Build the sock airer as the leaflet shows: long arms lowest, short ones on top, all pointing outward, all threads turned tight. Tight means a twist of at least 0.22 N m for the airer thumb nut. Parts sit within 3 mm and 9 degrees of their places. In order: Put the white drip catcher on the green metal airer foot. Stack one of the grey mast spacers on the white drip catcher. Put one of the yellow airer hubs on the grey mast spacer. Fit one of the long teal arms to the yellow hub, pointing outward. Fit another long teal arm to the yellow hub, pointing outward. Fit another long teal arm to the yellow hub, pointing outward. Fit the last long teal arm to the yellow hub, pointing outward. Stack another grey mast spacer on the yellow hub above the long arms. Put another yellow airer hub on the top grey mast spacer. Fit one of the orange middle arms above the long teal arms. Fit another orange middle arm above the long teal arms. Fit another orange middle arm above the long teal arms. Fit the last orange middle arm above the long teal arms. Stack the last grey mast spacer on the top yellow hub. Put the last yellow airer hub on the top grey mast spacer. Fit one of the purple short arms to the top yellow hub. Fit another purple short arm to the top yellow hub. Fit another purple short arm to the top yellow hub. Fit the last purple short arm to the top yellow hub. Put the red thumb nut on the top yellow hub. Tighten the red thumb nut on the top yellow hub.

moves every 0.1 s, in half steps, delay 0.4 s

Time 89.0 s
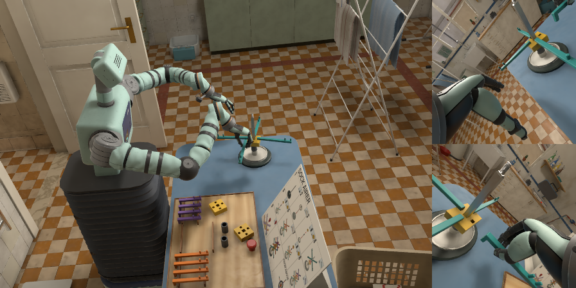C538 R511777605504600496597496478007t513529604i519549605m505549605e451751547 L484777668500600500400500498081t513510603i518411604m503410605e416748726

hold
hold
hold
hold
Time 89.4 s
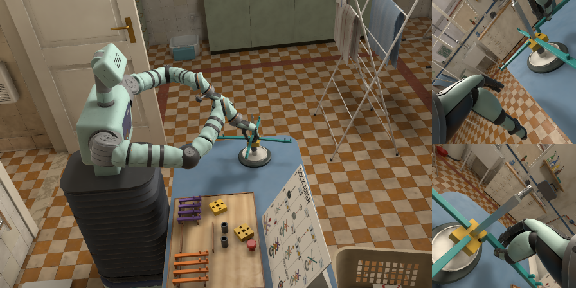C538 R515779611504600496597495478007t513529604i519549605m505549605e451749554 L484777668500600500400500498081t513510603i518411604m503410605e416748726

hold
R497498495
hold
R497496495
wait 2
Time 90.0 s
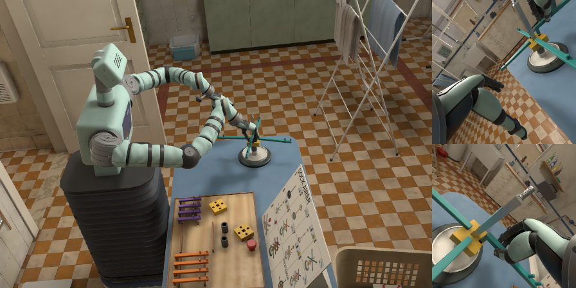C538 R515779611505600496597495478007t513529604i519549605m505549605e451749554 L484777668500600500400500498081t513510603i518411604m503410605e416749726

hold
R498498499
R500500497
R498502496500498500500
R497506497
R497508497
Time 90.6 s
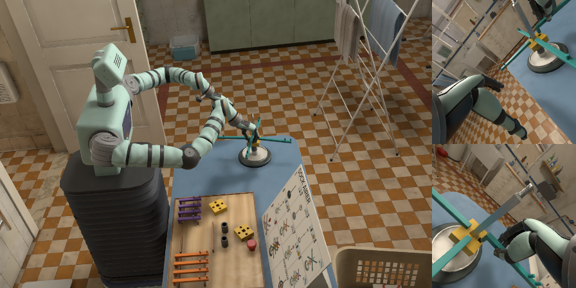C538 R515779610505600496597495478007t513529604i519549605m505549605e451749554 L484777668500600500400500498081t513510603i518411604m503410605e416749726

R497508497
R498504499
hold
hold
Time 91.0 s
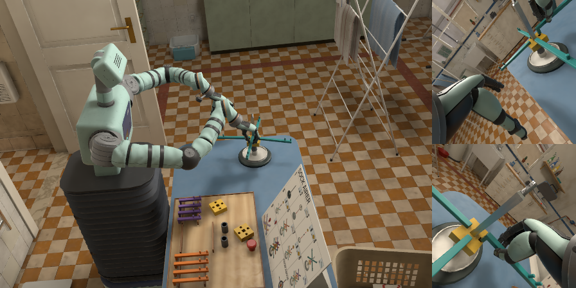C538 R515780610505600496598495479007t513529604i519549605m505549605e451750553 L484777668500600500400500498081t513510603i518411604m503410605e416749726

hold
R497500497
R497506497
R497508497
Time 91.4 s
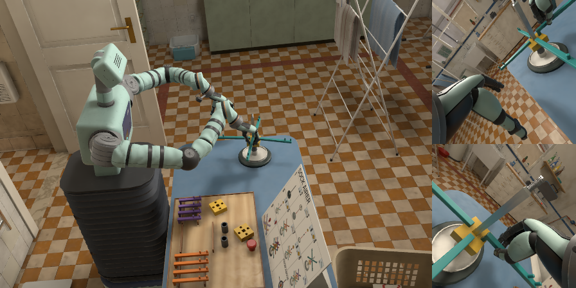C538 R516782610505600496598495479007t513529604i519549605m505549605e451750554 L484777668500600500400500498081t513510603i518411604m503410605e416749726

R496508499
R497508500499500502500
R498506499
R498502499
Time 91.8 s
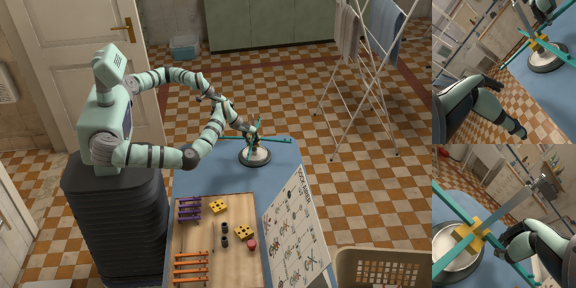C538 R516783610505600496598495479007t513529604i519549605m505549605e450751554 L484777668500600500400500498081t513510603i518411604m503410605e416749726

hold
hold
hold
R497498497t500511496i500494498m499494498
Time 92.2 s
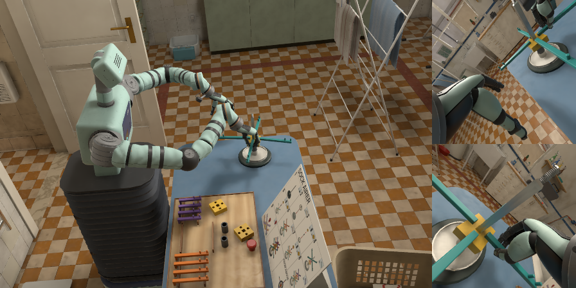C538 R516785611504600496598495479007t513529604i519549605m505549605e450751554 L484777668500600500400500498081t513510603i518411604m503410605e416749726

Rt500504499i500498499m500498499
R497498497t500499500i500501500m500501500
Rt500499500
Rt500498500i499502500m500502500
Rt500498500i500503500m500502500
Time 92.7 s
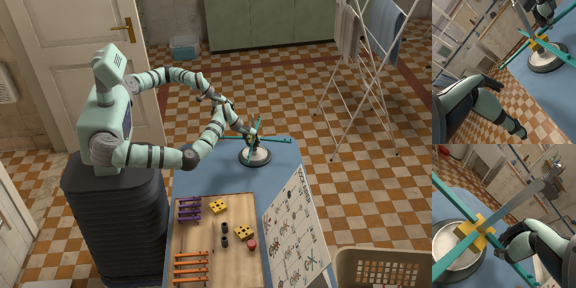C538 R516786610504600496598495479007t513529604i520549605m505549605e450752554 L484777668500600500400500498081t513510603i518411604m503410605e416749726

Rt500497500i500504500m500504500
Ri500504500m500504500
R497486497
R497474497t500498500i500503500m500503500
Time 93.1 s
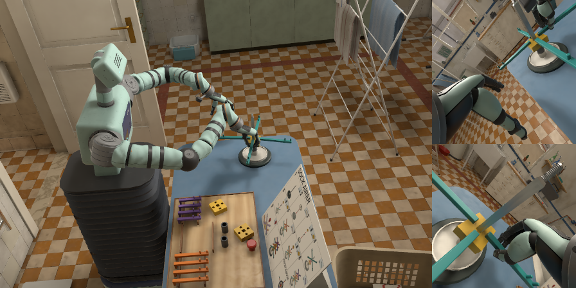C538 R516786610504600496598495479011t512527604i519551605m505551605e450752554 L484777668500600500400500498081t513510603i518411604m503410605e416749726

R495464496t500492500i501507500m500508500
R493458489501500498500t500490500i501509500m500510500
R486458470504498498500m500508500
R478462445508498499500e501502436
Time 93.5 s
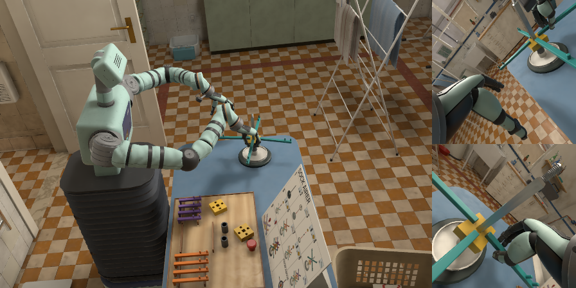C538 R516784610504600496598495479018t512524604i519555605m505555605e450751554 L484777668500600500400500498081t513510603i518411604m503410605e416749726

R469472419511496499500i500502500
R461478397513494500500
R457488383516494500500
R458496376516494500500
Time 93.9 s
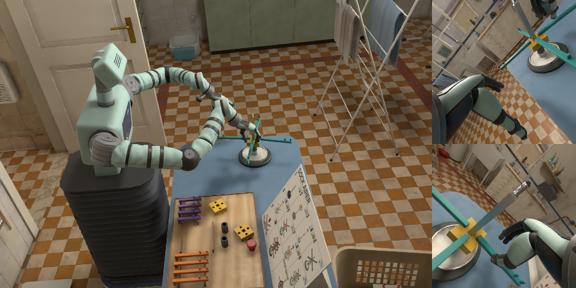C538 R514776606505600498598495480036t512516604i520563605m505564605e451750546 L484777668500600500400500498081t513510603i518411604m503410605e416749726

R457502373518492500500
R459508375520492501500
R460514376520492501500
R462518374520492501500
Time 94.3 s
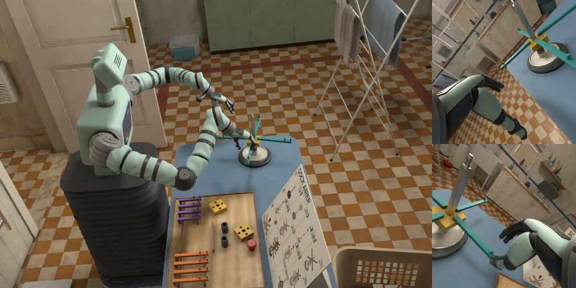C538 R506773584506599509599495483038t512514604i520565605m505565605e443756519 L484777668500600500400500498081t513510603i518411604m503410605e416749726

R462522374520492501500
R463526376520492501500
R466530375520492501500e393508447
R469532378520492501500e404512465
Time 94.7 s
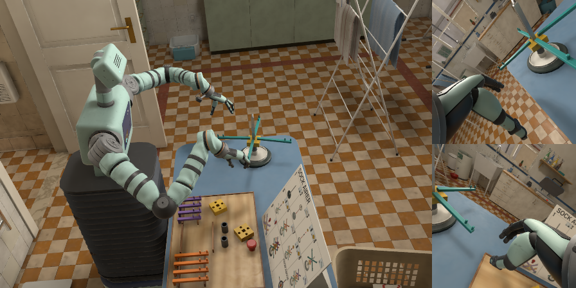C538 R498775558506597524599497489038t512514604i520565605m505565605e423760494 L484777668500600500400500498081t513510603i518411604m503410605e416749726

R469536381518492500500e420512477
R471538382517494501500e435514487
R472542383516494503500e454518498
R473544389514494502500
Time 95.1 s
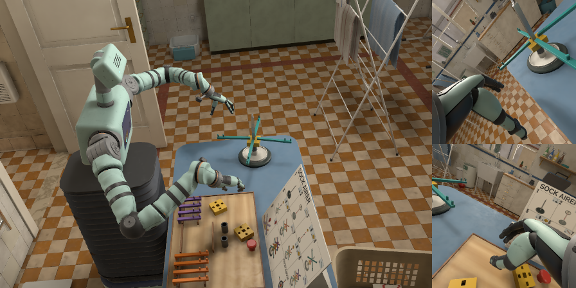C538 R490781531503592540600499495038t512514604i520565605m505565605e399761481 L484777668500600500400500498081t513510603i518411604m503410605e416749726

R476540410510494501500
R483534433507496501500
R489524460
R492514478
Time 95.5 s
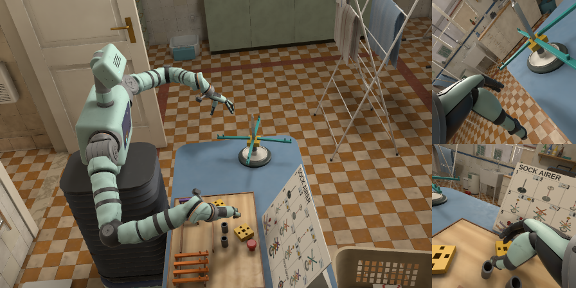C538 R483791502500585553600500501038t512514604i520565605m505565605e387764479 L484777668500600500400500498081t513510603i518411604m503410605e416748726

R496504492
hold
R497498503
hold
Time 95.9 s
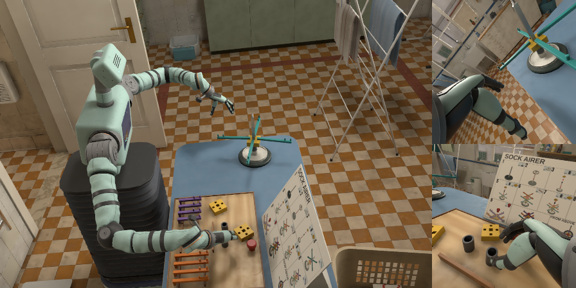C538 R481797492499582557600500502038t512514604i520565605m505565605e387766480 L484777668500600500400500498081t513510603i518411604m503410605e416749726

hold
hold
hold
R499494504
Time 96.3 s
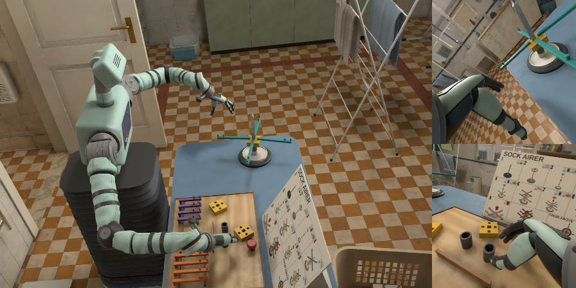C538 R481798491499583556600500502038t512514604i520565605m505565605e387766480 L484777668500600500400500498081t513510603i518411604m503410605e416749726

hold
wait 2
R498510509
R497522519
R498524522
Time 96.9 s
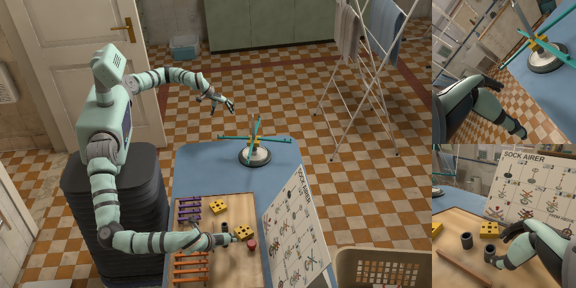C538 R481798492499583556600500502038t512514604i520565605m505565605e387766480 L484777668500600500400500498081t513510603i518411604m503410605e416749726

R499522520t500503500i500498500m500497500
R498516514t500508500i500492500m500492500
R498508509t500511500i500488500m500488500
Rt501507499i500497499m500497499
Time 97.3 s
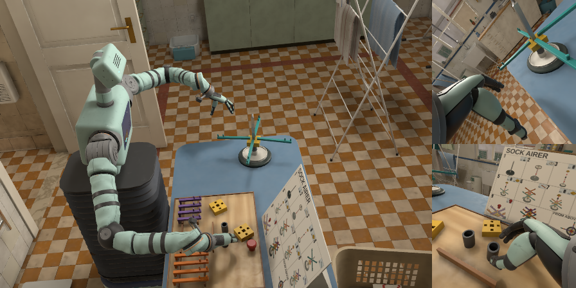C538 R481802495499583556600500502038t512514604i520565605m505565605e386769482 L484777668500600500400500498081t513510603i518411604m503410605e416749726

Rt500499501i500499500m500499500
Rt501505499i499497499m500496499
Rt501516496i499489498m499489497
Rt503528489i498484496m499484494
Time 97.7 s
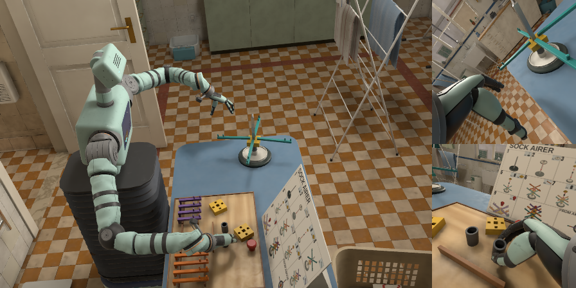C538 R481805497499583556600500502022t512522604i520556605m505556606e386770483 L484777668500600500400500498081t513510603i518411604m503410605e416749726

Rt503529487i498485495
Rt503530487i498484495m500485494
hold
R499488502t503528488
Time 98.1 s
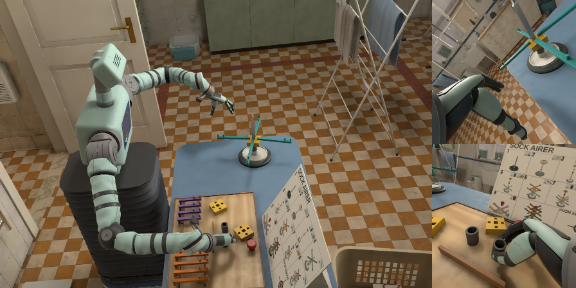C538 R481805496499583556600500502019t513523604i520555605m505554605e386770483 L484777668500600500400500498081t513510603i518411604m503410605e416749726

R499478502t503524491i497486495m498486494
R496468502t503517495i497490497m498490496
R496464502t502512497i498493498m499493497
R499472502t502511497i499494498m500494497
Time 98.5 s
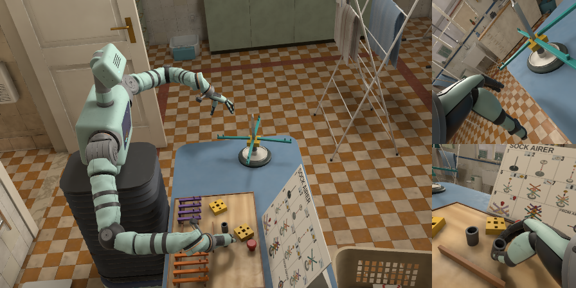C538 R481804497499583556600500502018t512524604i521554605m507555606e386770482 L484777668500600500400500498081t513510603i518411604m503410605e416749726

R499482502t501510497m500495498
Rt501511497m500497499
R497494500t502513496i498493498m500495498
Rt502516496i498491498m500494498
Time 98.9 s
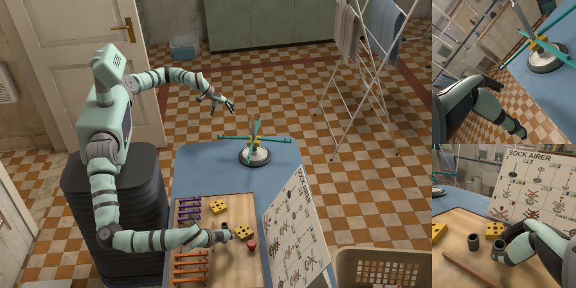C538 R481798497499583556600500502019t513523604i520555605m505553605e386767480 L484777668500600500400500498081t513510603i518411604m503410605e416749726

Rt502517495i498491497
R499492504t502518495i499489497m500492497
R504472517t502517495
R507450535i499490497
